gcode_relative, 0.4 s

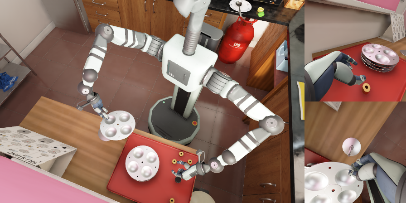R 546 -159 176, 2 88 -47, -3 -47 -88, 0, tips 12 34 104, 20 41 105, 5 43 104, -9 36 47. L 504 275 85, 2 -78 -63, -100 -6 5, 24, tips 13 -14 104, 12 -65 106, 5 -37 62, -8 -34 56. Base. Camera 707 274 1049, -39 -30 -87, -62 78 0

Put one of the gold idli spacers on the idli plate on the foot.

T1 G91 G1 X0.0 Y0.0 Z0.0 A0.0 B0.0 C0.0 S0.3
T1 M100 (middle) 0.2 -1.0 -1.1
T2 G91 G1 X-19.5 Y12.4 Z-12.5 A0.8 B-2.3 C-10.0 S24.7
